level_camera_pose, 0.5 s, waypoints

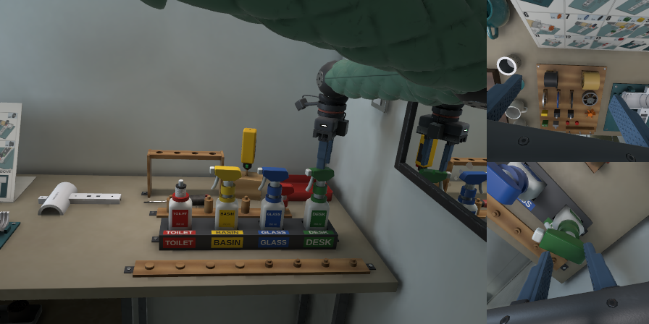R 228 353 981, 0 100 0, 43 0 90, 40. L -958 276 1049, 0 100 0, 100 0 -8, 110. Base. Camera 1383, 2 35 94, 100 -7 0
R557588495500600500543500590040 L260569512500600500600500492110 B500500500

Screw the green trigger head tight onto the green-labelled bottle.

R557595495500600500474500596040
